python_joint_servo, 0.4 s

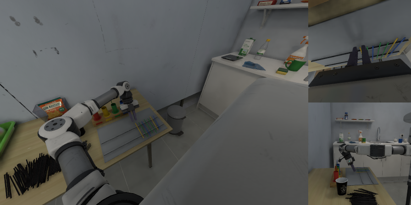R joints -14 93 94 82 65 99 121, 671 -255 39, -42 7 -90, -18 -98 1, 13. Torso joints 518. Base. Camera 234 -56 570, 58 -50 -64, -66 -75 0
arm.servo_j([-0.236, 1.616, 1.644, 1.427, 1.136, 1.735, 2.118])
arm.gripper.move(0.013)
torso.move(0.518)
base.move(0.000, 0.000, 0.000)

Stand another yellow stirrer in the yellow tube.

arm.servo_j([-0.242, 1.590, 1.665, 1.448, 1.155, 1.711, 2.111])
